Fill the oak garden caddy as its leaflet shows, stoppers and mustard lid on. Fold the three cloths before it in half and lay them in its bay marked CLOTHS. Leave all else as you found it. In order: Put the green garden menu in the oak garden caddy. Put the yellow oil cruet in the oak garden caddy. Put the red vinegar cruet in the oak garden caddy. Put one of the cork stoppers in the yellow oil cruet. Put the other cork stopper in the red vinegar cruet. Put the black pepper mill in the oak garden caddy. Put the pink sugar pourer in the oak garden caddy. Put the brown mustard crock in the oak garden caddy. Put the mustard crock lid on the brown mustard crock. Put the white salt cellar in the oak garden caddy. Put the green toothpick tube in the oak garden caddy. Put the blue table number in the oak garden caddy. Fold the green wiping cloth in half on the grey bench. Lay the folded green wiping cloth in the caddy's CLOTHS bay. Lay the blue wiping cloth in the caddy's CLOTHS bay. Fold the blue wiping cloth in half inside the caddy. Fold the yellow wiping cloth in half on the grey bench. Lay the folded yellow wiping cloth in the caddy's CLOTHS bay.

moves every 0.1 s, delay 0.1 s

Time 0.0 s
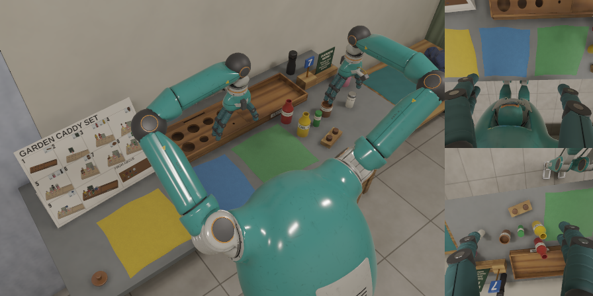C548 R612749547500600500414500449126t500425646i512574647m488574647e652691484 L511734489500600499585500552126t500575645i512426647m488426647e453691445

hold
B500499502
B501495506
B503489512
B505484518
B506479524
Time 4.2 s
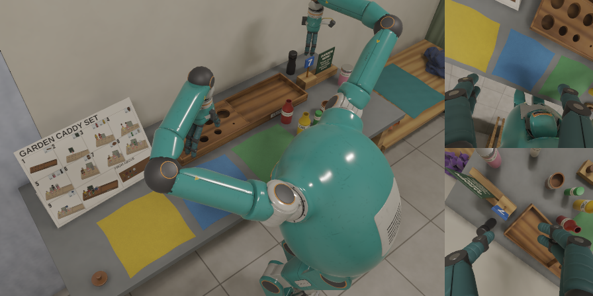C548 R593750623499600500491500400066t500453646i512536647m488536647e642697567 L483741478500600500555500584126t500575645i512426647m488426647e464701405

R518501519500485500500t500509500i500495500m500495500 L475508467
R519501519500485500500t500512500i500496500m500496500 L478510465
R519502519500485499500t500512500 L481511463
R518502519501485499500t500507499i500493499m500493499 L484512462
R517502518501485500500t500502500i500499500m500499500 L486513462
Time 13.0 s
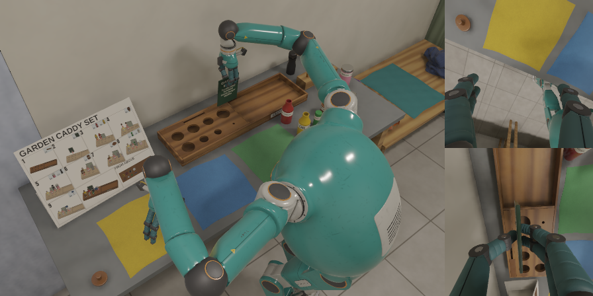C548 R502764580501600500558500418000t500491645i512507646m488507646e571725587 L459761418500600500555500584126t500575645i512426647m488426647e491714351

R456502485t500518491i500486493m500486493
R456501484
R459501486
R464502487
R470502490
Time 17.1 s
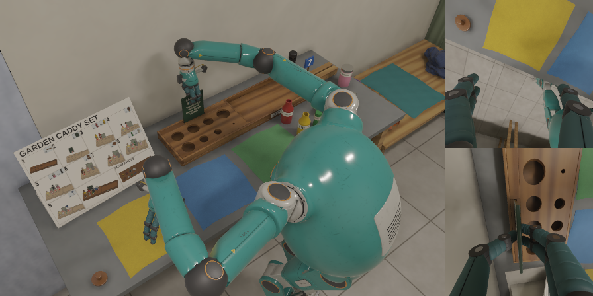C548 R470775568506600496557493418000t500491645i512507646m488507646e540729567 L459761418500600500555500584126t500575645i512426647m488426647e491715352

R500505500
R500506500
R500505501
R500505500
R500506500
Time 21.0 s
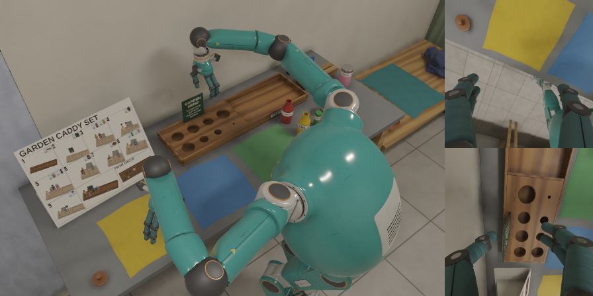C548 R489764570504600498573496432074t500454645i512545647m488545647e559722580 L459761418500600500555500584126t500575645i512426647m488426647e491715352

R545498504500486501500
R545498504500486501500
R545499504500486501500
R545499505500485501500
R545500506500485501500
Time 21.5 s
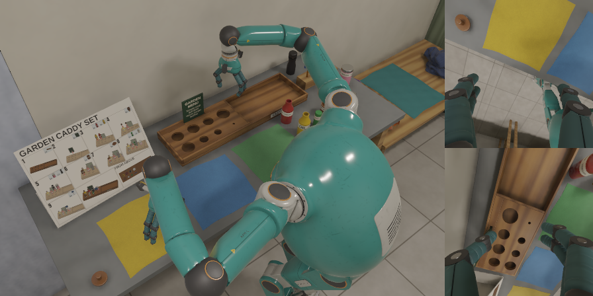C548 R513763572501600500588499453074t500454645i512545647m488545647e583721590 L459761418500600500555500584126t500575645i512426647m488426647e491715351

R545501507500486501500
R545502507500485500500
R545502508500485500500
R544503508499485499500
R544504509499485499500
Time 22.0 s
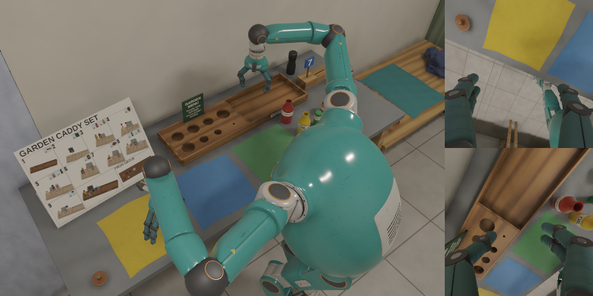C548 R537764576500600500598500479074t500454645i512545647m488545647e609720591 L459761418500600500555500584126t500575645i512426647m488426647e491715351

R544505509500485499500
R544505509500485500500
R544505509500485500500
R543505509500485499500
R538505508500486499500
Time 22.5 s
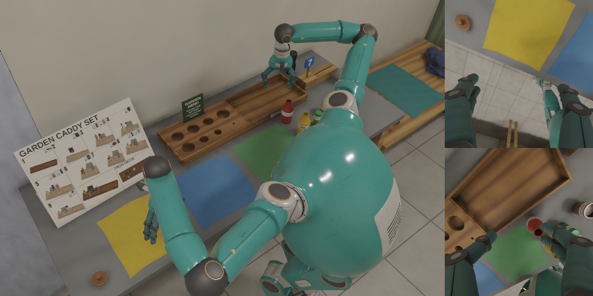C548 R561767581500600500600500507074t500454645i512545647m488545647e635714581 L459761418500600500555500584126t500575645i512426647m488426647e491715351

R532504507500489500500
R523502505500492500500
R513501503500495500500
R506501502
hold
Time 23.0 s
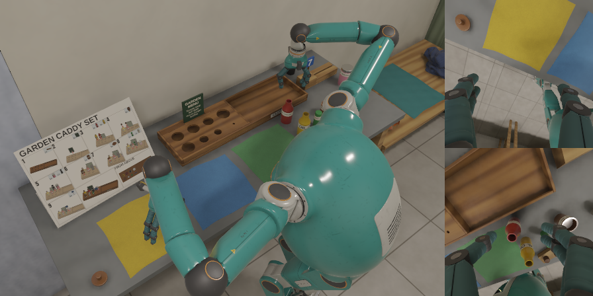C548 R572768584500600500598500520074t500454645i512545647m488545647e646710573 L459761418500600500555500584126t500575645i512426647m488426647e491715351

R500500500
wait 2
B501503496
B502509490
B503515482
B504520475
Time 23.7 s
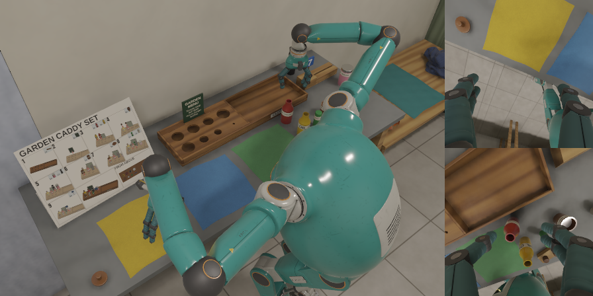C548 R573769582500600500598500518074t500454645i512545647m488545647e647710569 L457761419500600500557500582126t500575645i512426647m488426647e486715352

B506525469
B507530465
B507533461
B508534458
B508535457
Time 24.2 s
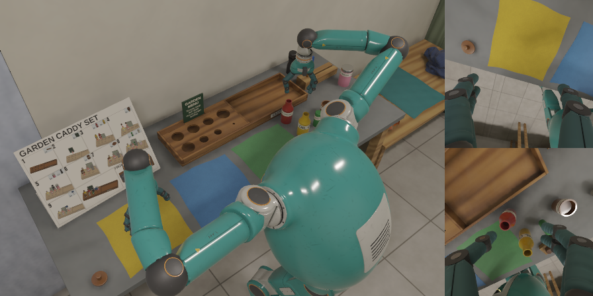C548 R578768572500600500600500505074t500454645i512545647m488545647e650710549 L442761425500600500567500575126t500575645i512426647m488426647e461715355

B508535458
B508534459
B508531462
B507528466
B505524471
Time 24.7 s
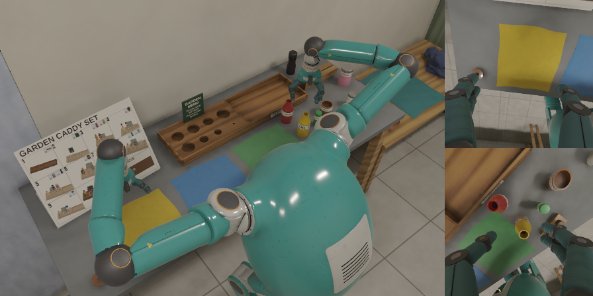C548 R582768559500600500600500490074t500454645i512545647m488545647e649710526 L425761435500600500577500564126t500575645i512426647m488426647e434715363

B504518477
B503512484
B501507492
hold
hold
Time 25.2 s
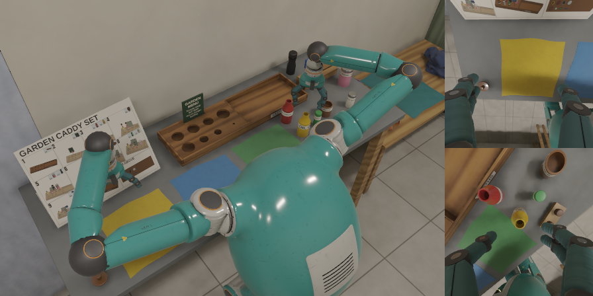C548 R583768554500600500599500484074t500454645i512545647m488545647e649710518 L419761440500600500581500559126t500575645i512426647m488426647e425715366

hold
hold
hold
hold
hold
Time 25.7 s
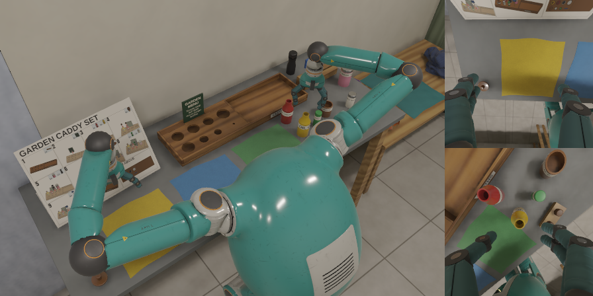C548 R583768554500600500599500484074t500454645i512545647m488545647e649710519 L419761440500600500581500559126t500575645i512426647m488426647e425715366

hold
R500503500t500502500i500499500m500499500
R500506500t500509500i500494500m500494500
R500511499t500502500i500498500m500498500
R500516499t500510499i500492499m500492499
R501521499t500499500i500499500m500499500
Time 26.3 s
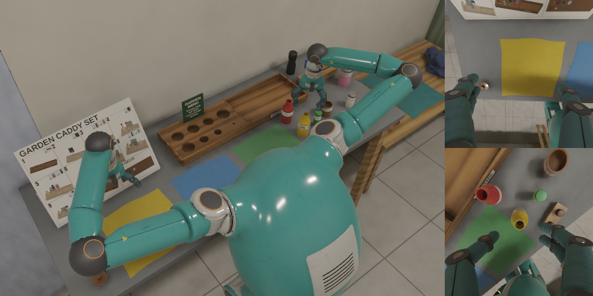C548 R583772554500600500599500484066t500459646i512542647m488541647e648710519 L419761440500600500581500559126t500575645i512426647m488426647e425715366

R501525499500499500500
R500527499
R500528499
R500528499i500501500m500501500
R500527500
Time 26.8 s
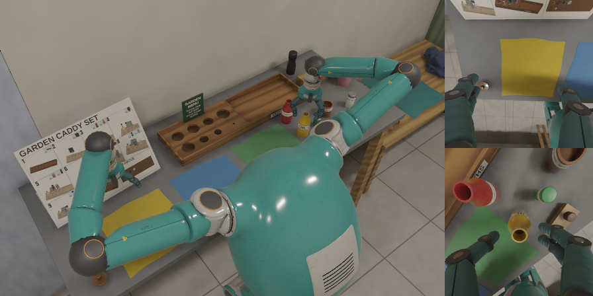C548 R583786554500600500599500485064t500458646i512540647m488540647e647710521 L419761440500600500581500559126t500575645i512426647m488426647e425715366

R500523500
R500519500
R500513500
R500507500
R500503500
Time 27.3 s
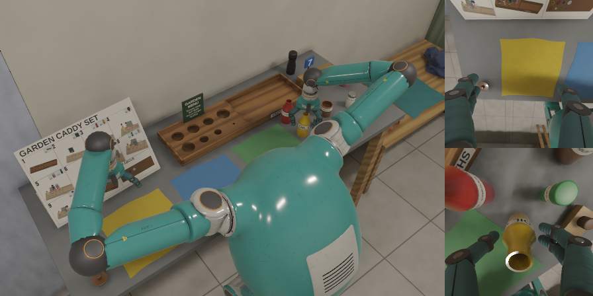C548 R583796554500600500599500485065t500458646i512541647m488541647e646712523 L419761440500600500581500559126t500575645i512426647m488426647e425715366

hold
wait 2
R500500500t500505500i500495500m500495500
hold
Rt500505500i500495500m500495500
Rt500505500i500495500m500495500
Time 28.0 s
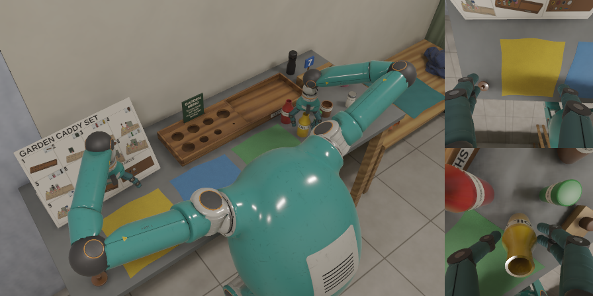C548 R583797554500600500599500485056t500463646i512536647m488536647e646712524 L419761440500600500581500559126t500575645i512426647m488426647e425715366

Rt500505500i500495500m500495500
Rt500505500i500495500m500495500
Rt500505500i500495500m500495500
Rt500505500i500495500m500495500
Rt500505500i500495500m500495500
Rt500500499i500499500m500495500
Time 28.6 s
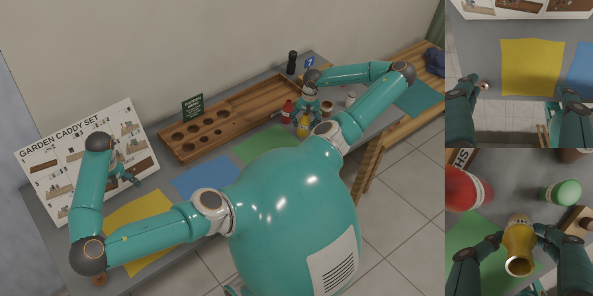C548 R583797554500600500599500485042t500470646i512530647m488528647e646712524 L419761440500600500581500559126t500575645i512426647m488426647e425715366

Rt500501500m500499500
Rt500508498i500494498m500496499
Rt500516496i500489497m500492497
Rt500520494i500486496m500487496
hold
Ri500485497
Rm500487497
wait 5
R500497500
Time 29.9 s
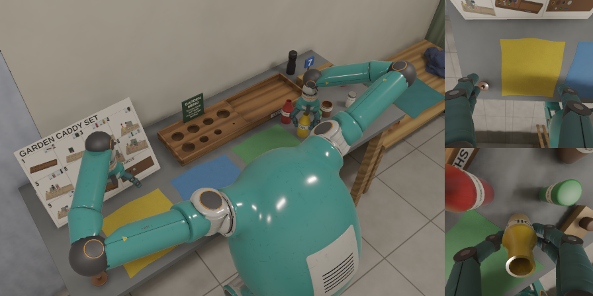C548 R583797554500600500599500485039t500471645i512529647m488527646e646712524 L419761440500600500581500559126t500575645i512426647m488426647e425715366

R500492500
R500484500
R499477500
R496470499
R489466498
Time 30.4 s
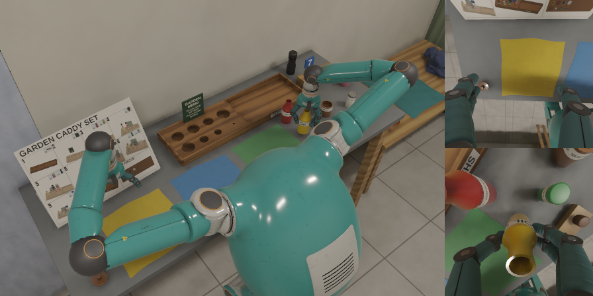C548 R583789554500600500599500485039t500471645i512529647m488527646e647710521 L419761440500600500581500559126t500575645i512426647m488426647e425715366

R476474493
R462485489
R455494487499500500500
R453497487
R453498488e462518540
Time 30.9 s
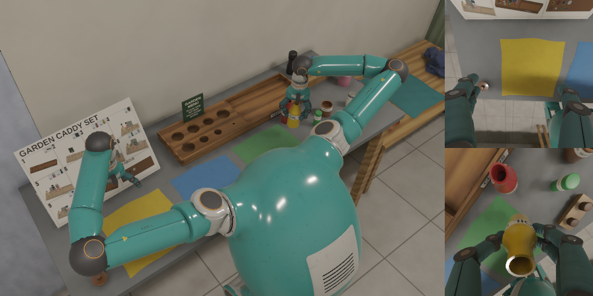C548 R566779549500600500599500485039t500471645i512529647m488527646e637717536 L419761440500600500581500559126t500575645i512426647m488426647e425715366

R453498489500500501500
R452498490
R452499491
R452499494
R452500495
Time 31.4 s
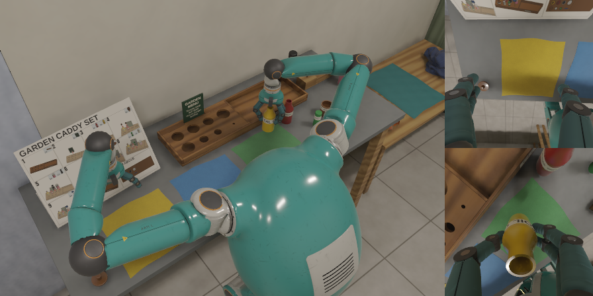C548 R540779543500600500599500485039t500471645i512529647m488527646e611726554 L419761440500600500581500559126t500575645i512426647m488426647e425715366

R452500496500500501500e449506514
R452500497
R452500499
R452501500
R451500500
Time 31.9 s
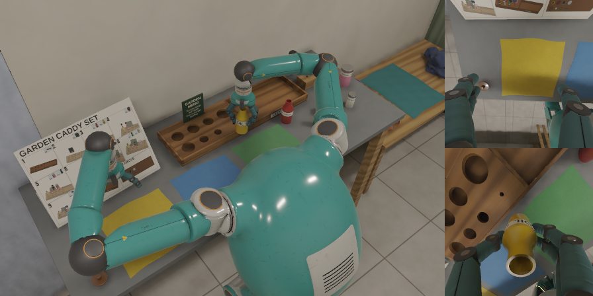C548 R514779542500600499599500485039t500471645i512529647m488527646e584729559 L419761440500600500581500559126t500575645i512426647m488426647e425714366

R452500500
R452500500
R452500500
R452501500
R452501500
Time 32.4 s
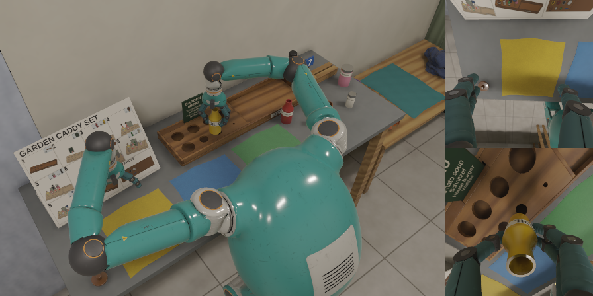C548 R488779542500600499599500485039t500471645i512529647m488527646e558731554 L419761440500600500581500559126t500575645i512426647m488426647e425714366

R452500500
R452500500
R455500499
R460501500
R469504500
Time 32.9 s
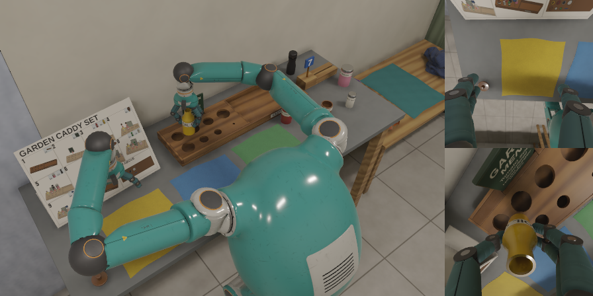C548 R463780542500600499599500485039t500471645i512529647m488527646e535731542 L419761440500600500581500559126t500575645i512426647m488426647e425714366

R479508500
R489509501
R497507501
R500504500
hold
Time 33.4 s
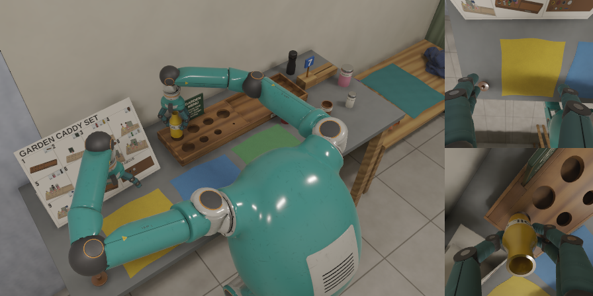C548 R455784542500600499599500485039t500471645i512529647m488527646e530733537 L419761440500600500581500559126t500575645i512426647m488426647e425714366

hold
hold
R501500500
R502502500
R502503500
R501504500
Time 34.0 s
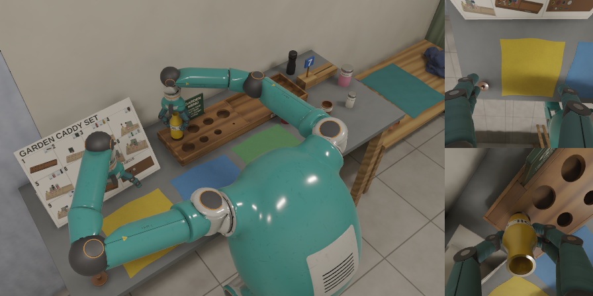C548 R456784542499600500599501485039t500471645i512529647m488527646e530733538 L419761440500600500581500559126t500575645i512426647m488426647e425714366

R501504499
R500505499
R500505500
R500505500
R500504500
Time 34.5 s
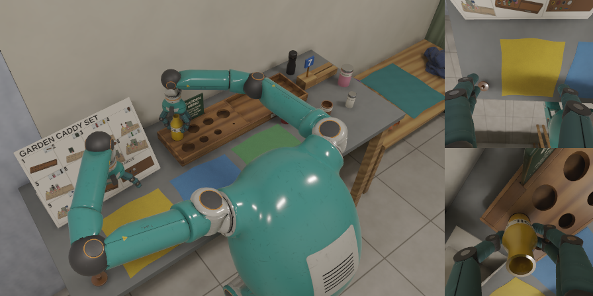C548 R456787542499600500599501485039t500471645i512529647m488527646e531735538 L419761440500600500581500559126t500575645i512426647m488426647e425714366

R500504500
R500505500
R500505499
R500505499
R500505500
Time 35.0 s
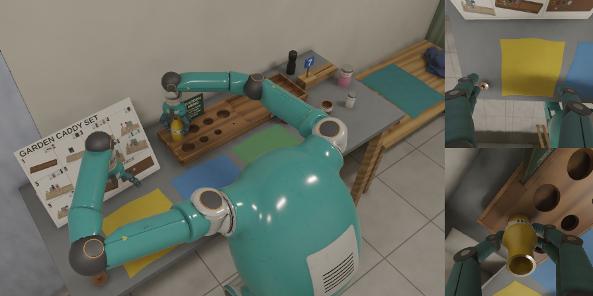C548 R456790542499600500599501485039t500471645i512529647m488527646e531736538 L419761440500600500581500559126t500575645i512426647m488426647e425714366

R500505500
R500505500
R500505500
R500504500
R500504500
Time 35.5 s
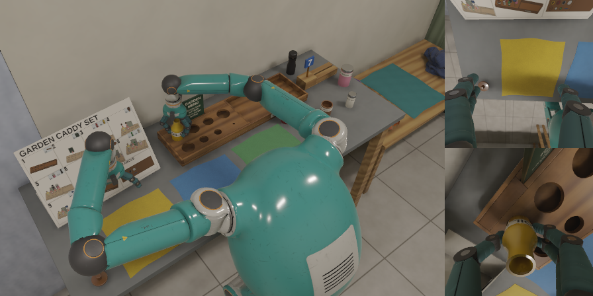C548 R456793542499600500599501485039t500471645i512529647m488527646e531737538 L419761440500600500581500559126t500575645i512426647m488426647e425714366

R500505500
R500499500
R501499501
hold
hold
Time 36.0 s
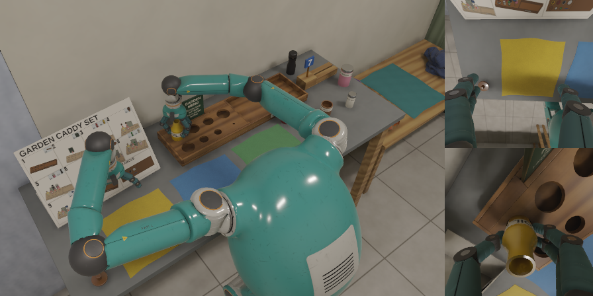C548 R456793542499600500599501485039t500471645i512529647m488527646e531738538 L419761440500600500581500559126t500575645i512426647m488426647e425714366

R500500500
hold
Rt500515496i500487496m500489497
Rt500506499i500495499m500495499
Rt500499500i500501500m500501500
Rt500498500i500502500m500502500
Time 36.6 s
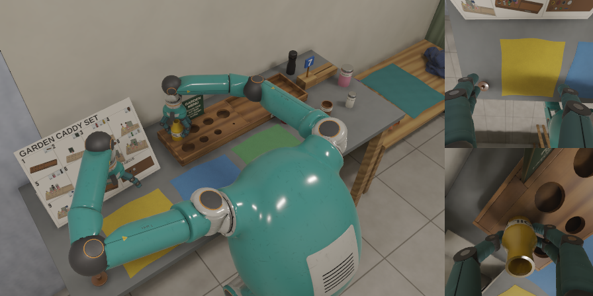C548 R456793542499600500599501485041t500470646i512529647m488527646e531738538 L419761440500600500581500559126t500575645i512426647m488426647e425714366

Rt500498500i500503500m500503500
Rt500497500i500504500m500504500
Rt500490500i500510500m500511500
Rt500490500m500511500
hold
hold
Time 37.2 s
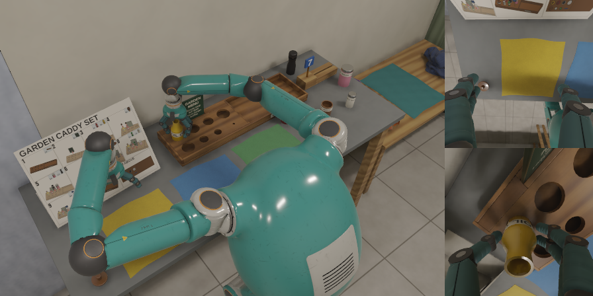C548 R456793542499600500599501485061t500460646i512539647m488538647e531738538 L419761440500600500581500559126t500575645i512426647m488426647e425714366

hold
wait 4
R500497500
R500493500
R500485500
R500476500
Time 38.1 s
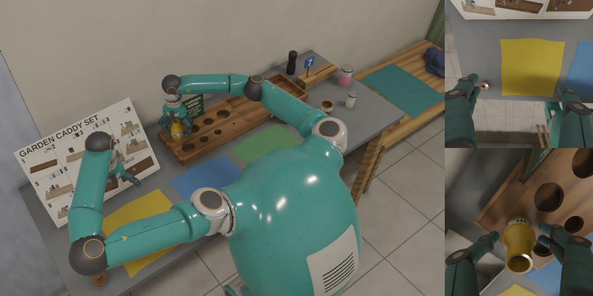C548 R456791542499600500599501485065t500458646i512540647m488540646e531736538 L419761440500600500581500559126t500575645i512426647m488426647e425714366

R500466501
R501460501
R512464501
R527472502
R539483504
